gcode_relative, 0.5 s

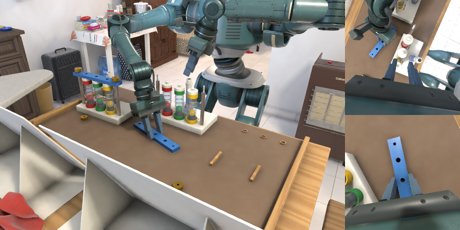R 532 -17 29, 10 33 -94, 96 -26 1, 31. L 403 34 221, 7 -34 -94, -98 -19 0, 29. Base. Camera 1152 466 526, -73 -49 -48, -55 83 0

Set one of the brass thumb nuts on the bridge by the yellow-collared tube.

T1 G91 G1 X0.0 Y0.0 Z0.0 A0.0 B0.0 C0.0 S0.7
T2 G91 G1 X85.1 Y43.7 Z-29.1 A-0.1 B0.5 C20.7 S40.6
